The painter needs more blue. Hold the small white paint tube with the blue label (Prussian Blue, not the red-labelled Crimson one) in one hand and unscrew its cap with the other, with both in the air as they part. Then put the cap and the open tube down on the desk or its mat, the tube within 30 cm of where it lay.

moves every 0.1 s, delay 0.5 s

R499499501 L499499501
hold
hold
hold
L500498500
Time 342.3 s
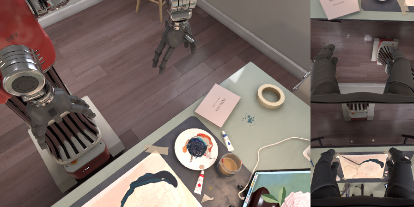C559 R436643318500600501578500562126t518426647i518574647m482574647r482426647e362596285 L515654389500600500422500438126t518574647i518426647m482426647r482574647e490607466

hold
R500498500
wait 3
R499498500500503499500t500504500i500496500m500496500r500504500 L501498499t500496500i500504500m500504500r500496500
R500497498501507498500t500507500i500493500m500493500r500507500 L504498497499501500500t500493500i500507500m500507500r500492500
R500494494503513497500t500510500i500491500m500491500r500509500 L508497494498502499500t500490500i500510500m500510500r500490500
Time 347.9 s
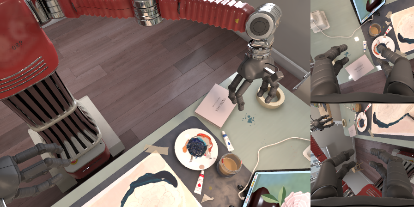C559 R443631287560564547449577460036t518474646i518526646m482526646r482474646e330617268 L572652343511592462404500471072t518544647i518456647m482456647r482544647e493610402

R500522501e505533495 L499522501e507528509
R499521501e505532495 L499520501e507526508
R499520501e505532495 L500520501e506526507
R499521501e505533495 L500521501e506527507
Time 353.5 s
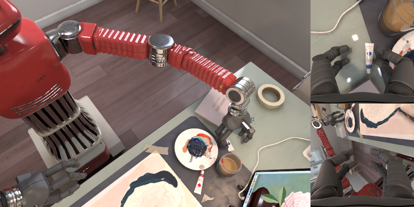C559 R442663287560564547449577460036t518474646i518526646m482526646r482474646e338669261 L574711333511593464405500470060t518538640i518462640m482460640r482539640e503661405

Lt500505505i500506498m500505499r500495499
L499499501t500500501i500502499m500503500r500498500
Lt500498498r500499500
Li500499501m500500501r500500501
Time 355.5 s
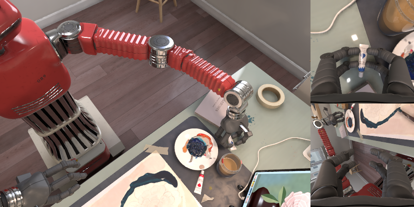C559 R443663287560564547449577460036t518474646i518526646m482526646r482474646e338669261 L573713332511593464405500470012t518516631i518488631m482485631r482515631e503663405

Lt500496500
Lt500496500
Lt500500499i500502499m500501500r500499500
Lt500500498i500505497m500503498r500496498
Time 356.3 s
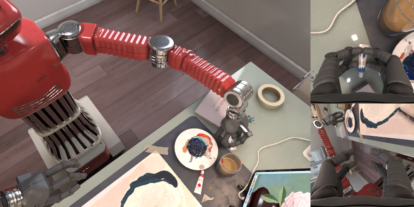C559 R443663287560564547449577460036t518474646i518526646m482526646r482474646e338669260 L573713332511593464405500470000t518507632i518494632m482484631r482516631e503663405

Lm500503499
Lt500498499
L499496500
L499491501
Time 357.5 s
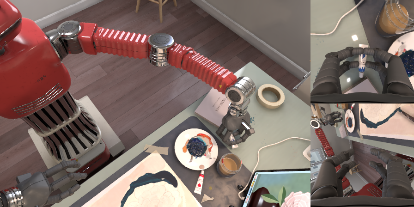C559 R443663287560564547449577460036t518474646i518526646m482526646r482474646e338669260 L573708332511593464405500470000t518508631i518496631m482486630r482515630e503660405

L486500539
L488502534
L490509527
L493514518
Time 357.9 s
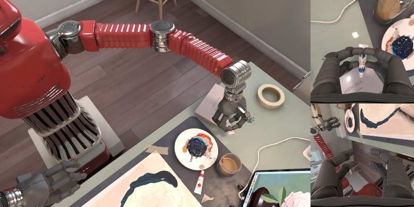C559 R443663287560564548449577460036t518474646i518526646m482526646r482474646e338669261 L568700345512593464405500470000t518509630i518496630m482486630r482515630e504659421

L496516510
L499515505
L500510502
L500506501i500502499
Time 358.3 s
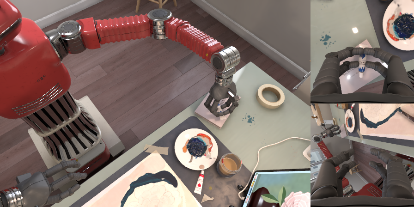C559 R443663287560564548449577460036t518474646i518526646m482526646r482474646e338669261 L563702360512593464405500470000t518509630i518496630m482486630r482515630e503661440

hold
Li500502498
hold
L499499500t500499499
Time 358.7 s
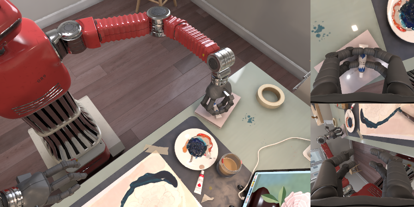C559 R443663287560564548449577460036t518474646i518526646m482526646r482474646e338669261 L562709364511593464405500470000t518509630i518496630m482486630r482515630e501662446

Li500502499
Lt500503500i500497500m500500499r500500499
Lt500511502i500487501m500495500r500505500
Lt500515502i500481501m500492501r500508501
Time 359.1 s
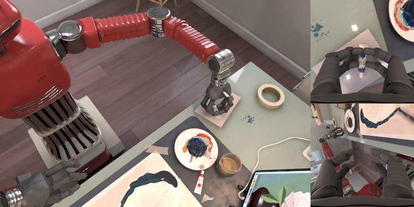C559 R443663287560564547449577460036t518474646i518526646m482526646r482474646e338669261 L562710364511593464405500470000t518509630i518496630m482486630r482515630e501663446

Lt500512501m500492501r500508501
Lm500492501r500507501
Lt500502499m500494501r500505501
Lt500499499m500495501r500504501
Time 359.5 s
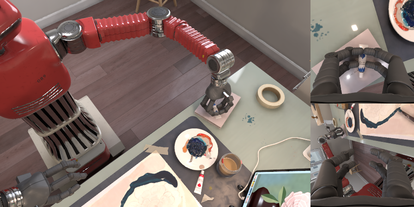C559 R443663287560564547449577460036t518474646i518526646m482526646r482474646e338669261 L562710364511593464405500470000t518511630i518494630m482485630r482516630e501663446

Lt500499499
hold
hold
hold
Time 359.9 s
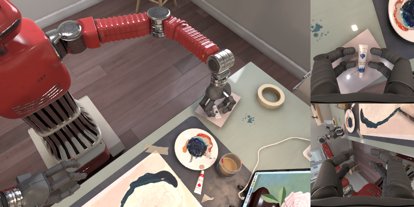C559 R443663287560564547449577460036t518474646i518526646m482526646r482474646e338669261 L562710364511593464405500470031t518524632i518477631m482477630r482523630e501663446

L500499501501500500500m500499501r500501501
L500498500504501501500
L500498500507501502500m500500501
L500497500511502503500r500500501
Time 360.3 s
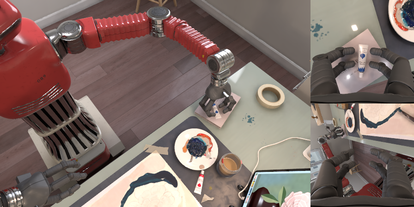C559 R443663287560564547449577460036t518474646i518526646m482526646r482474646e338669260 L562709364511593464405500470031t518524630i518476631m482475630r482525630e501663446

L500495500515502504500m500502500r500498500
L500495499517503504500
L499496499516503504500
L499496500513502503500r500499499
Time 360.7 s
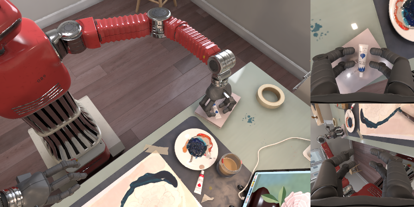C559 R443663287560564547449577460036t518474646i518526646m482526646r482474646e338669260 L562709364510594468404500470031t518524630i518476631m482474631r482525631e502663445

L499496500510501503500
L500497500506501502500
hold
hold
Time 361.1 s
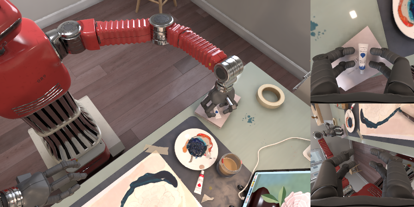C559 R443663287560564547449577460036t518474646i518526646m482526646r482474646e338669260 L562709364504599485404500473031t518524630i518476631m482475631r482524631e504661433

hold
L499499500
L499501500500500499500
L499503501
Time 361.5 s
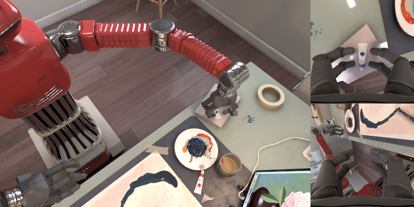C559 R443663287560564547449577460036t518474646i518526646m482526646r482474646e338669260 L561708364500600500403499476031t518524630i518476631m482476631r482523630e504659422

L499504501
L500505501
L500505501
L499504501
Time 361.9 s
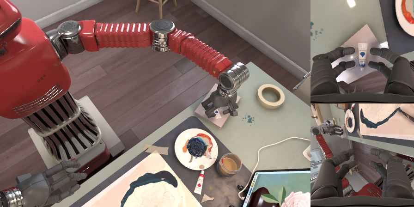C559 R443663287560564547449577460036t518474646i518526646m482526646r482474646e338669260 L561708364500600500403500476031t518524630i518476631m482476631r482523630e504659422

L499504501
L499498501
hold
L500498500
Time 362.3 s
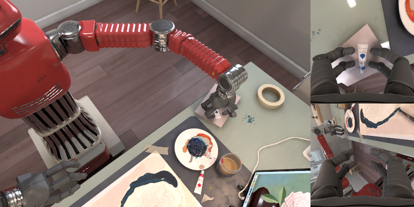C559 R443663287560564547449577460036t518474646i518526646m482526646r482474646e338669260 L561710364500600500403501476031t518524630i518476631m482476631r482523630e504660423

hold
hold
hold
Li500501499m500501499
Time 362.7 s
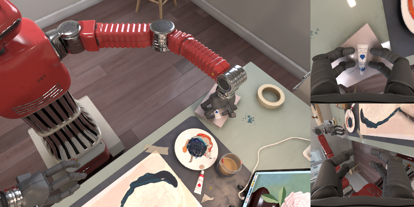C559 R442663287560564547449577460036t518474646i518526646m482526646r482474646e338669261 L561712364501600500403501476031t518523630i518476631m482476631r482523630e504660423

Lt500496500i500505499m500505499r500496500
Li500505500m500505500r500495500
Lt500496500i500505500m500505500
Lt500497500i500505500m500505500r500495500
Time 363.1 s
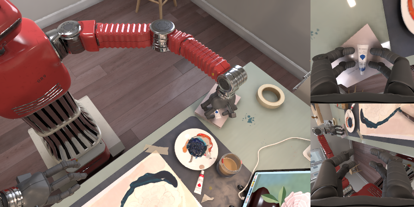C559 R443663287560564547449577460036t518474646i518526646m482526646r482474646e338669260 L561711364500600500403500476031t518523630i518476631m482476631r482523630e504660423

Li500505500m500505500r500495500
Lt500497500i500505500m500505500r500495500
Lt500497500i500505500m500505500r500495500
Lt500500499i500502499m500501499r500499499
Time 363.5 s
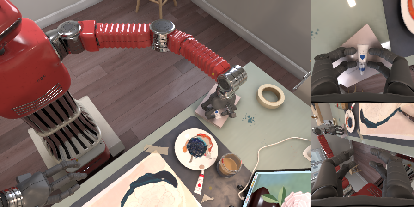C559 R443663287560564547449577460036t518474646i518526646m482526646r482474646e338669260 L561711364500600500403500476024t518520630i518480630m482480630r482520630e504660423

Lt500498498i500505497m500504497r500496497
L499500501t500497497i500507496m500506496r500494496
Lm500505497
Li500506497r500495498
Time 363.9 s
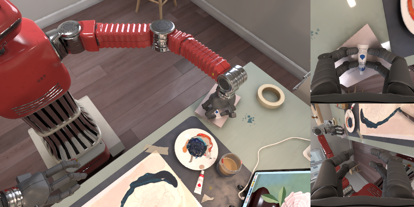C559 R443663287560564547449577460036t518474646i518526646m482526646r482474646e338669261 L561711364500600500403501476018t518518631i518484631m482485631r482515631e504660423

L500499500m500504498
hold
L500500500
hold
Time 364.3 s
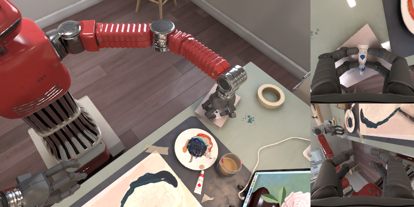C559 R443663287560564547449577460036t518474646i518526646m482526646r482474646e338669261 L561712364501600500403501476017t518518630i518485630m482486630r482515630e504660423

hold
hold
hold
L499497501t500496498i500508496m500506497r500493497
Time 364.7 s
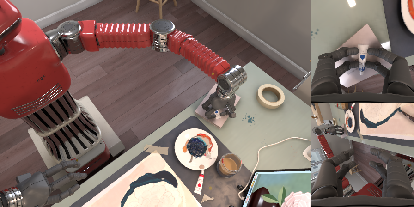C559 R443663287560564547449577460036t518474646i518526646m482526646r482474646e338669261 L561712364500600500403501476017t518518630i518485630m482486630r482515630e504660423

L499493501t500491496i500514492m500512494r500487493
L500485501t500488493i500519488m500517490r500482489
L499477500t500487493
L498470500
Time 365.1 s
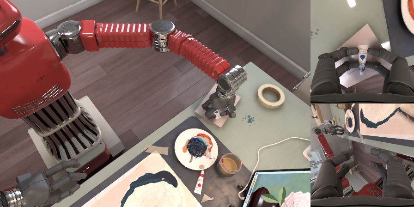C559 R442663287560564547449577460036t518474646i518526646m482526646r482474646e338669261 L561712364501600500403501476017t518518630i518485630m482486630r482515630e504660423

L496465498499498500500
L490459494498493501500
L481457489496487502500
L468462481494480503500
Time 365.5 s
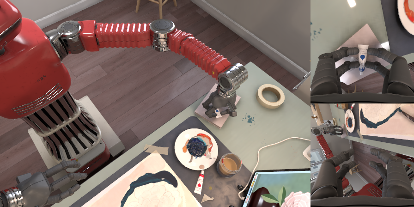C559 R443663287560564547449576460036t518474646i518526646m482526646r482474646e338669260 L561708364500600500403501476016t518517630i518486630m482487629r482513629e504660423

L457470475492474504500
L450481470491469506500
L448490468491466509500
R501498502 L447495467491465511500e500504508
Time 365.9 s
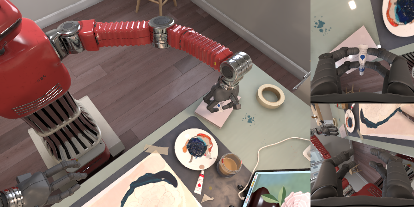C559 R443663287560564547449577460036t518474646i518526646m482526646r482474646e338669260 L559694362500600498405499469015t518517630i518486630m482487629r482513629e504655422

R504498505 L445496466491465512500
R508496509 L444496466492465513500
R513495513500501500500 L445497466492465515500
R518495517 L445497465492465516500
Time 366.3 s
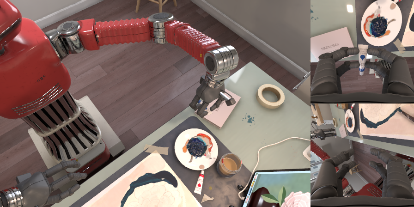C559 R442663287560564548449577460036t518474646i518526646m482526646r482474646e338669260 L541683351497599486424488436015t518517630i518486630m482487629r482513629e504653425

R521495521500501500500 L445496466492466518500
R523495523500501499500 L449496469493466519500e500500496
R524497523 L455497473494467520500e500500496
R523501522501501499500 L461497477494468521500
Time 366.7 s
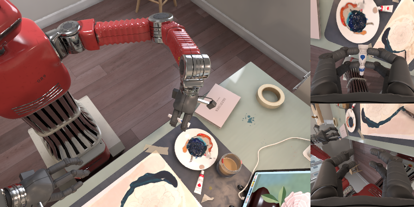C559 R445662289560564547449577460036t518474646i518526646m482526646r482474646e340668261 L518682337491595472467470411015t518517630i518486630m482487629r482513629e504655428

R521505519 L468498480495470522500
R518507516500501500500 L474498484496474521500
R515508514500501500500 L479497488496478518500
R512508511 L485498492497484513500
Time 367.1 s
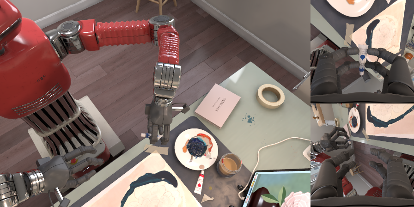C559 R454661298561564547449577461036t518474646i518526646m482526646r482474646e348666263 L496681322486589456521459411015t518517630i518486630m482487629r482513629e504656426

R509507507500501499500 L491498495498491508500
R505504505500501499500 L495498498499496504500
R503502503 Lt500488492i500519487m500515492r500483490
R501500502
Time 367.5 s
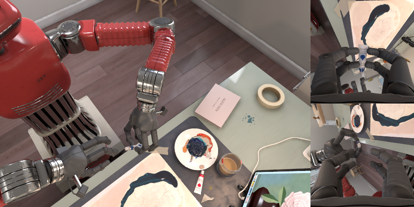C559 R463664305561564547449577462036t518474646i518526646m482526646r482474646e356666266 L483680314481581444565467431015t518517630i518486630m482487629r482513629e504657424

hold
hold
hold
R501501503t500503500i500497500m500497500r500503500
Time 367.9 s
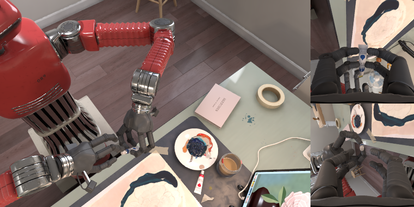C559 R467667308562563546449578463036t518474646i518526646m482526646r482474646e359668268 L480680312480578440576473441015t518517630i518486630m482487629r482513629e504658424

R504503505500501500500t500505500i500496500m500496500r500504500
R506506507i500496500m500496500r500504500
R506506507499501500500t500505500i500496500m500496500r500504500
R505505505t500505500i500496500m500496500r500504500
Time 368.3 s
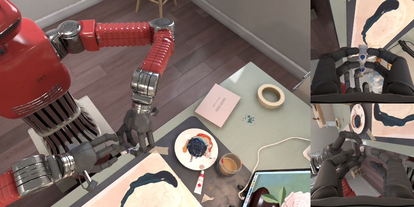C559 R467667308562563546449578463036t518474646i518526646m482526646r482474646e359668268 L480680312480578440576473440015t518517630i518486630m482487629r482513629e504658424

R503502504t500505500i500496500m500496500r500504500
Rt500505500i500496500m500496500r500504500
Rt500505500i500496500m500496500r500504500
Rt500505500i500496500m500496500r500504500
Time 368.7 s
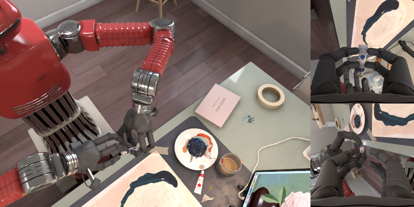C559 R469669310563563546448577464027t518479646i518522646m482522646r482478646e360669268 L480680312480578440576473440015t518517630i518486630m482487629r482513629e504658424

Rt500505500i500496500m500496500r500504500
Rt500499500i500496500m500496500r500504500
Ri500496500m500496500r500504500
Ri500501500m500496500r500504500
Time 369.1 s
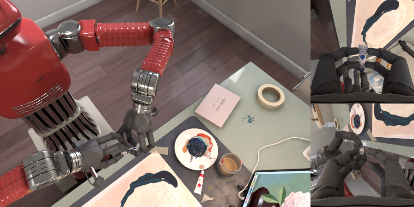C559 R470671311563564545448577463016t518485646i518518646m482518646r482482646e362670269 L480680312480578440576473440015t518517630i518486630m482487629r482513629e504658424

Ri500501500m500496500r500504500
Rm500495500r500505500
Rm500495500r500505500
Rm500495500r500505500
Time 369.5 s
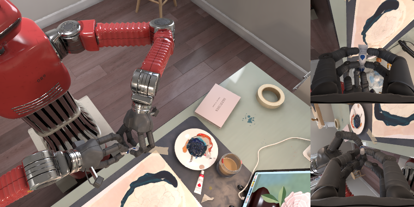C559 R470671311563564545448577463010t518487647i518514647m482513646r482487646e362670269 L480680312480578440576473440015t518517630i518486630m482487629r482513630e504658424

Rt500506498i500491497m500493497r500507497
Rt500517493i500477489m500479488r500521488
Rt500501500i500499500m500498499r500502499
Rt500510496i500486494m500484493r500516493
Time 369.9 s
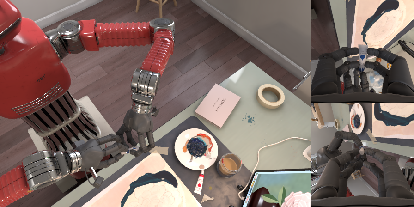C559 R470671311563564545448577463012t518486647i518514647m482508647r482492647e361670269 L480680312480578440576473440015t518517630i518486630m482487629r482513630e504658424

Rt500519490i500473485m500471483r500529483
Rt500525485i500465477m500464474r500536474
Ri500466478
Ri500466479m500464475r500536475
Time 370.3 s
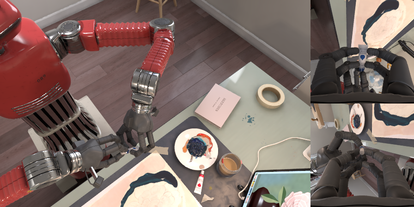C559 R470671311563564545448577463007t518488646i518512646m482506646r482495646e362670269 L480680312480578440576473440015t518517630i518486630m482487629r482513630e504658424

hold
R499499500498499499500
R499500500495496497500
R499500500492492494500
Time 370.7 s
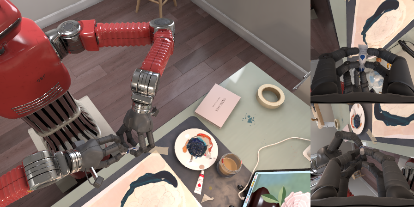C559 R470671311563564545448577463005t518490646i518511645m482505646r482495646e362670269 L480680312480578440576473440015t518517630i518486630m482487629r482513630e504658424

R498500499489489492500
R498501498486486490500
R498501498483483488500
R498501498482482488500e497501498
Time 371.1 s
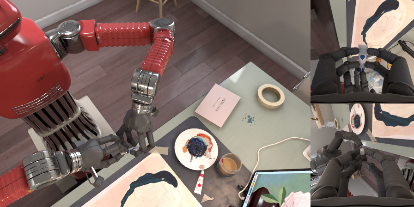C559 R470671311563564545449577462005t518490645i518511645m482505646r482495646e362670269 L480680312480578440576473440015t518517630i518486630m482487629r482513630e504658424

R498501498483483488500
R499500498488487491500
R499499499494494495500
hold
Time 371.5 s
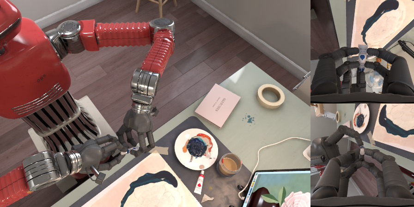C559 R470672310563564544467574441005t519490645i518511645m482505646r482495646e361671269 L480680312481578440576473441015t518517630i518486630m482487630r482513630e504658424

R499498501500500500500
hold
R500498501
R500499500496496497500t500520489i500470482m500468479r500532479 Lt500490493i500518488m500513494r500486492
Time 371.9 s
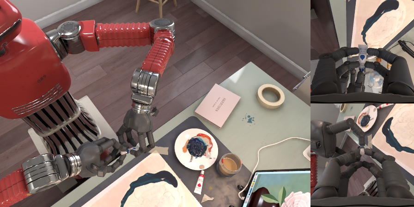C559 R469673309563564545490563423005t519490645i518511645m482505646r482495646e360671268 L480680312480578440576473440015t518517630i518486630m482487630r482513630e504659424

R499500499490490493500t500518491i500473485m500471482r500529482 Lt500491494i500516489m500511495r500487493
R499501497484483488500t500516492i500475487m500474484r500526484 Li500515490m500510496r500488494
R500501496478478484500t500515493i500477489m500475486r500525486 Lt501492495r500489494
R501500495473473481500t500514494i500478490m500477487r500523487 L500499500i500514491m499509496r499490494
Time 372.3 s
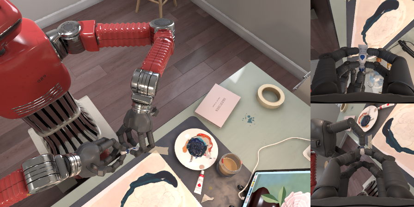C559 R469673309563564545492562422005t519490645i518511645m482505646r482495646e360672268 L480680312480578440576473440015t518517630i518486630m482487630r482513630e504659424

R502500494469469478500t500513494i500479490m500478488r500522488e502500501
R503499494467466477500t500511495i500481491m500480489r500520489e502499501 Li500514491m499508496r499491495
R504498495467466476500e503499502 Lt499493496
R505497495466465475500
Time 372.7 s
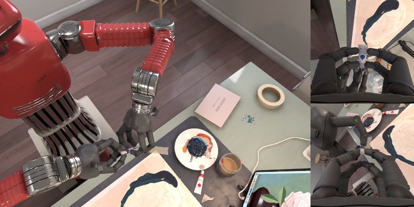C559 R469674308563563545513548413006t519490646i518511646m482505646r482495646e360672269 L480680312480578440576473440015t518517630i518486630m482487630r482513630e504659424

R505496496466465475500
R506495497465465476500
R506493499464464475500
R506492500464464474500
